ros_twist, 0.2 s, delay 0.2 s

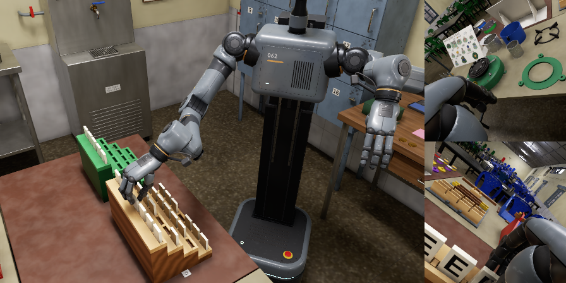R 725 -336 200, 22 -16 -96, 76 -59 27, 10, tips 17 34 124, 25 61 124, 6 60 124, -13 40 66. L 519 277 380, 0 0 -100, -100 0 0, 96, tips 17 13 122, 29 -106 123, 6 -107 125, -18 -107 121. Camera 1431 130 954, -79 -26 -56, -32 95 1

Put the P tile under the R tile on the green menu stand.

right_twist: {linear: {x: 0.001, y: 0.001, z: 0.001}, angular: {x: 0.00, y: 0.00, z: 0.00}}
right_gripper: {position: 0.000}
right_thumb: {thumb_x: 0.002, thumb_y: 0.002, thumb_z: -0.004}
right_index: {index_x: 0.000, index_y: -0.005, index_z: 0.000}
right_middle: {middle_x: 0.000, middle_y: 0.000, middle_z: 0.000}
right_ring: {ring_x: 0.000, ring_y: 0.000, ring_z: 0.000}
left_twist: {linear: {x: 0.000, y: 0.000, z: 0.000}, angular: {x: 0.00, y: 0.00, z: 0.00}}
left_gripper: {position: 0.096}
left_thumb: {thumb_x: 0.000, thumb_y: 0.000, thumb_z: 0.000}
left_index: {index_x: 0.000, index_y: 0.000, index_z: 0.000}
left_middle: {middle_x: 0.000, middle_y: 0.000, middle_z: 0.000}
left_ring: {ring_x: 0.000, ring_y: 0.000, ring_z: 0.000}
